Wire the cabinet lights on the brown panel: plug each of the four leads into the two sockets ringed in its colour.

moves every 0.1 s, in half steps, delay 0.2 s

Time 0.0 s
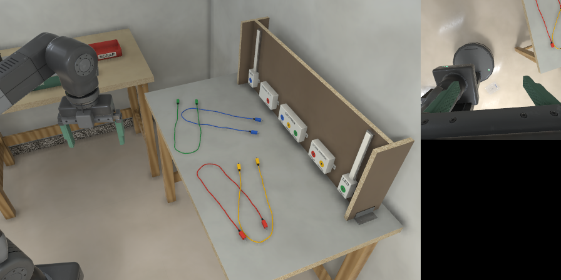C543 R429654411500600500600500509110e362599347

hold
B501500498
B505502492
R499500501 B511503484
B517505476
B523506468
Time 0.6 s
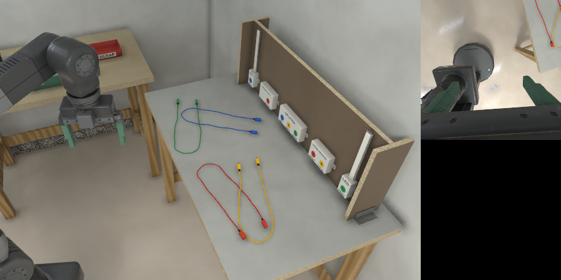C543 R429654411500600500600500506110e361599350

B528507461
B532507454
B536508447
B541510441
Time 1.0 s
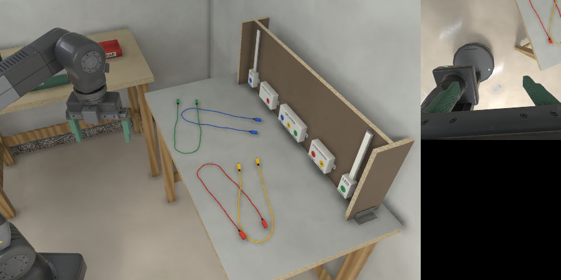C543 R433654416500600500600500495110e358599362

B545511436
B548511432
B550511428
B553511424
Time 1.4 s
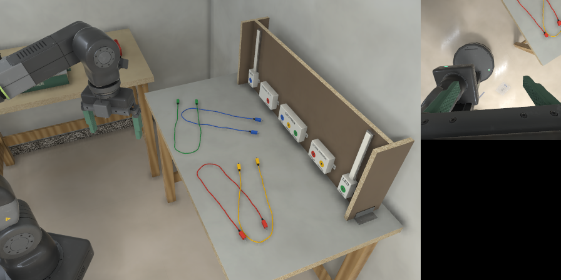C543 R441654422500600500597500475110e357599383

B555511421
B556512419
B557512419
B557512418
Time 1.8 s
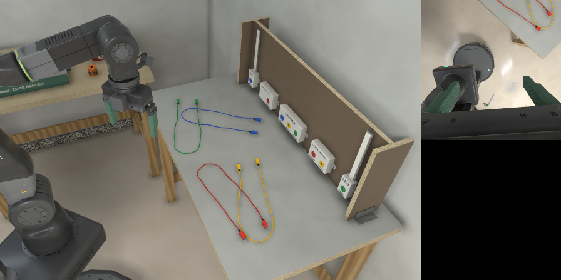C543 R450654426500600500590500456110e360599403

B557512419
B556512420
B554511423
B552511425
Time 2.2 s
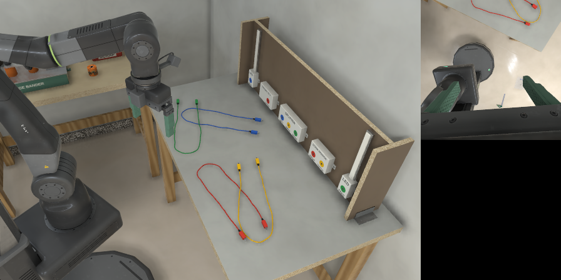C543 R464654429500600500574500433110e372599435

B549511429
B546510433
B543509439
B539509444
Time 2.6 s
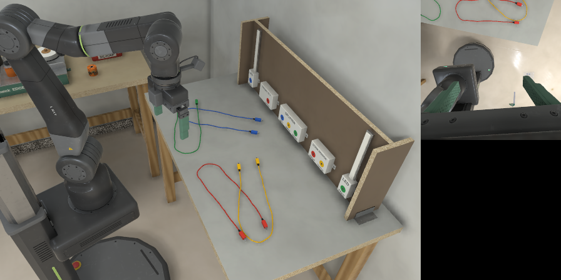C543 R475654428500600500557500418110e386599454

B535509450
B530508457
B525506464
B519505472
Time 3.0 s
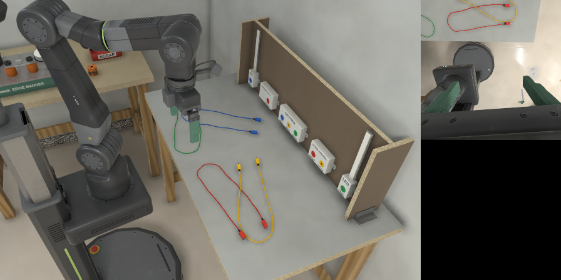C543 R483654426500600500544500410110e399599465

B514504479
B509502487
hold
hold
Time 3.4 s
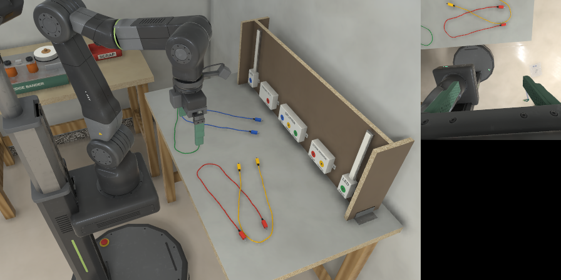C543 R486654425500600500538500407110e405599470

hold
hold
hold
hold
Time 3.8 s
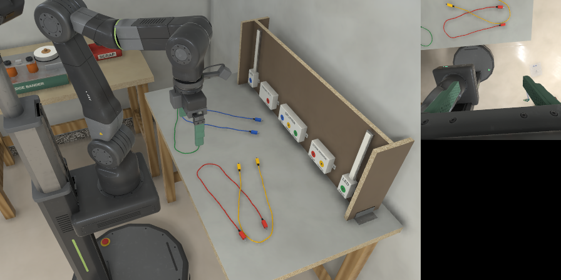C543 R486654425500600500538500407110e405599470

R500508500e500508500
R500522500e500522500
R501534502e500536500
R499546503e500542500
R499552503e500542500
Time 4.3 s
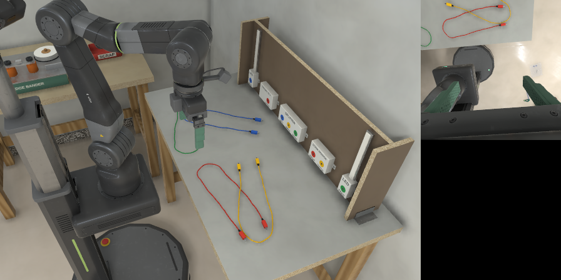C543 R486657425500600500538500407110e405601470

R500548500e500540500
R500540500e500540500
R501536502e500540500
R501538502e500540500
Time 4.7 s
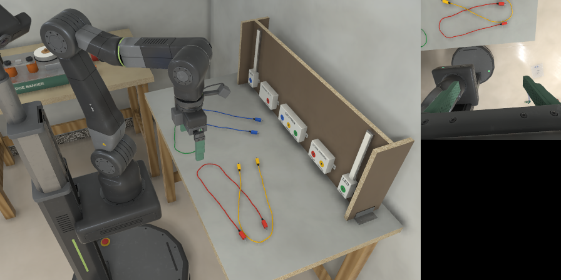C543 R485669425500600500538500407110e405613470

R501540502e500540500
R500538500e500540500
R500536500e500540500
R498528501e500540500
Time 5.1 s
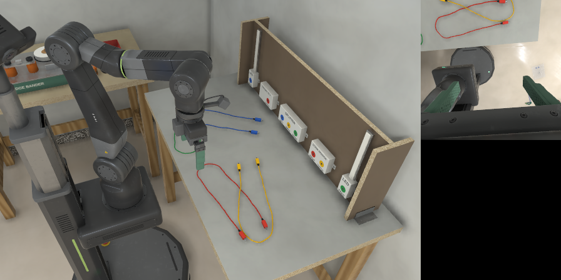C543 R486678425500600500538500407110e405622470

R499516503e500528500
R501504502
hold
hold
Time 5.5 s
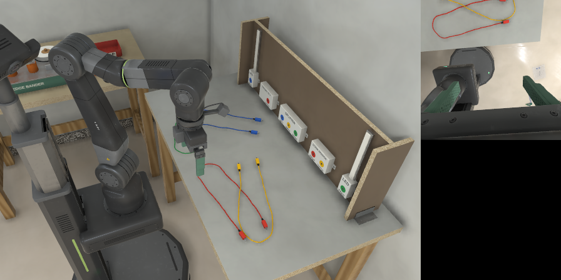C543 R486682425500600500538500407110e405627470

hold
hold
E510501
E534505
E567510
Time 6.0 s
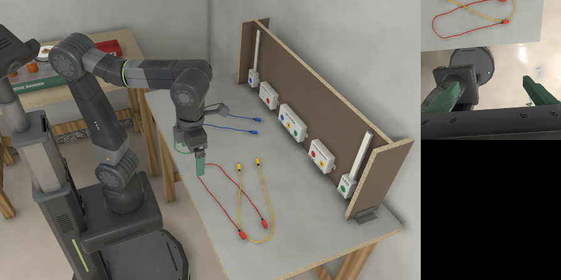C543 R486682425500600500538500407110e405627470

E599514
E621517
E627518
E615516
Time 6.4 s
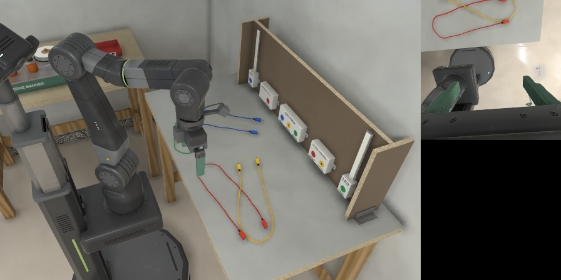C543 R486682425500600500538500407110e405627470

E588513
E553508
hold
hold
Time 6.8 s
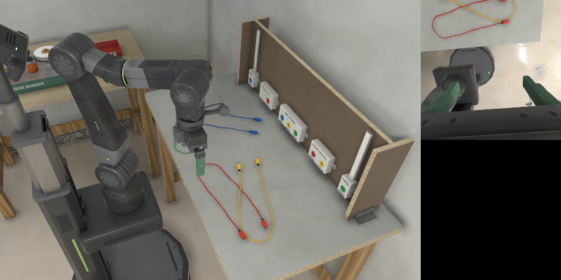C543 R486682425500600500538500407110e405627470

hold
hold
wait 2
B501501500
B506508500
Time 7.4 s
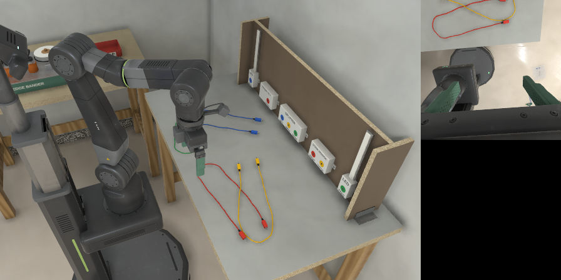C543 R486682425500600500538500407110e405627470

B514517500
B518522500
B514518500
hold
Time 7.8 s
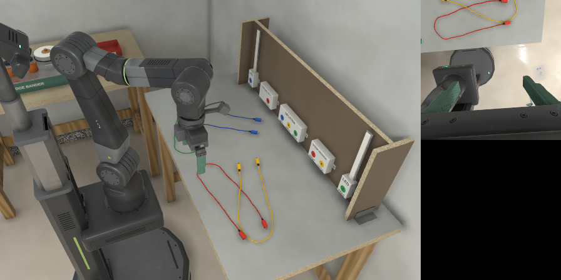C543 R487682430500600500537500407110e407627477

hold
hold
hold
hold
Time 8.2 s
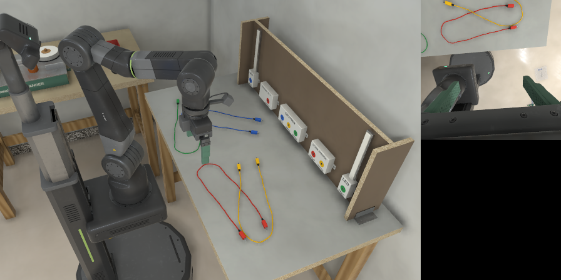C543 R489682435500600500538500407110e408627480

R509510521501504498460
R521524540501506498460
R533538564501510496460
R543548581501514496460
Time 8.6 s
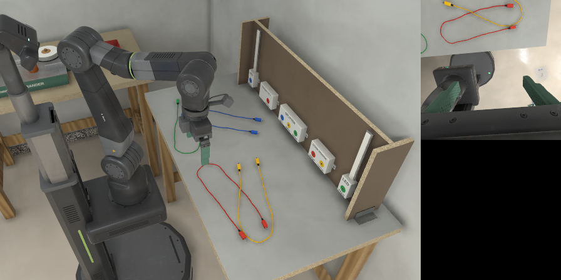C543 R489683436500600500536500407110e407627479

R548554592502514494460
R550560597503516493465
R551560600501516492500
R553560600500516494500
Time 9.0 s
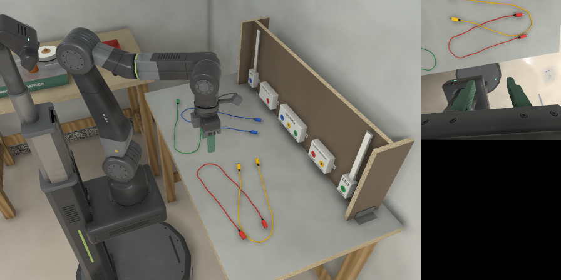C543 R499695455504600501526500404033e408627476

R553560600502516494500
R553560600503518493500
R551560600503518493500
R551560600503516493500
